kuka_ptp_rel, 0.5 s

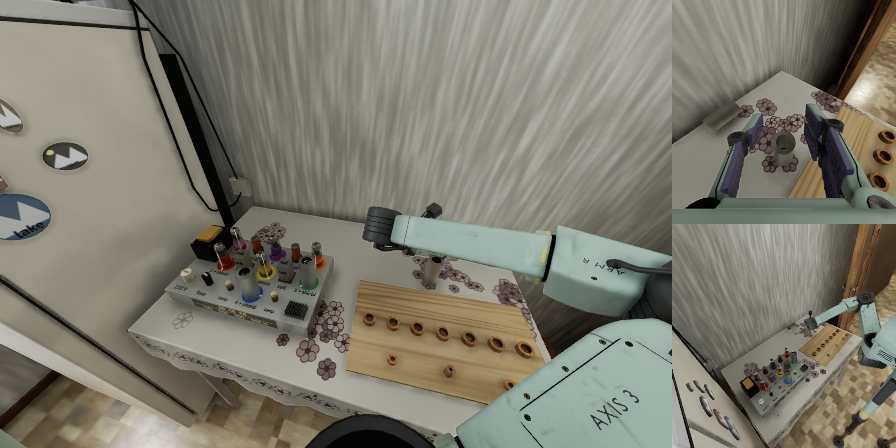R joints 55 113 -93 128 -126 101 117, 745 -84 158, 61 -60 -52, -70 -71 0, 53. Torso joints 573. Base. Head 20 38. Camera 237 30 565, 74 27 -62, 34 -94 0

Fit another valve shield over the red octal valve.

PTP_REL {A1 0.87, A2 -3.69, A3 3.28, A4 -8.42, A5 11.22, A6 -0.17, A7 -3.77}
